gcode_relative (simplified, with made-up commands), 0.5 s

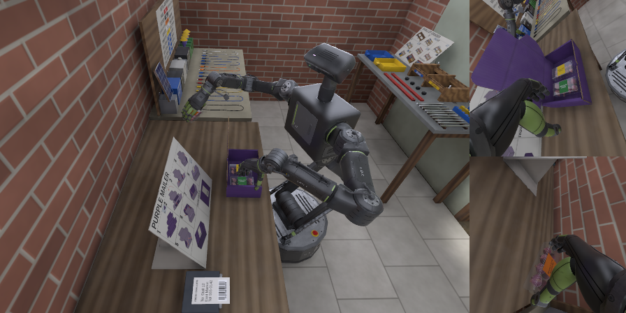R 518 -392 138, 30 -34 -89, 76 65 2, 96, tips 14 -18 119, 21 109 121, 4 105 125, -13 105 122, -28 102 103. L 424 153 147, 17 2 -99, -7 100 0, 69, tips 15 -5 125, 21 -88 126, 4 -88 126, -13 -89 122, -27 -87 110. Base. Camera 766 741 905, -30 -67 -68, -93 37 4

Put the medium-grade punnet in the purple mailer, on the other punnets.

T1 G91 G1 X-6.6 Y3.4 Z1.1 A0.1 B-0.2 C1.3 S94.6
T1 M100 (thumb) 1.4 -0.7 -0.3
T1 M100 (ring) 1.0 -0.1 0.3
T2 G91 G1 X-0.2 Y-0.1 Z0.1 A0.0 B0.0 C0.0 S68.5
M100 (base) -0.1 0.4 0.0
